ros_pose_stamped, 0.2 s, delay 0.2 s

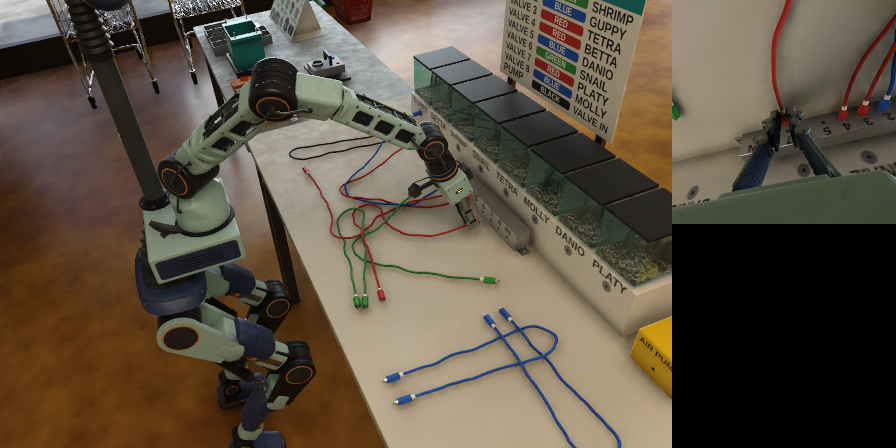R 644 -234 42, 40 1 -92, -1 100 0, 13. Base. Camera 72 -1158 929, 19 75 -63, 94 -33 -10
pose: {position: {x: 0.6437, y: -0.2342, z: 0.0425}, orientation: {x: -0.003, y: 0.979, z: 0.002, w: 0.203}}
gripper: {position: 0.0135}
base: {forward: 0.0000, left: 0.0000, turn_left: 0.000}

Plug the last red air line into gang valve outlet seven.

pose: {position: {x: 0.6524, y: -0.2361, z: 0.0402}, orientation: {x: -0.003, y: 0.979, z: 0.002, w: 0.203}}
gripper: {position: 0.0000}
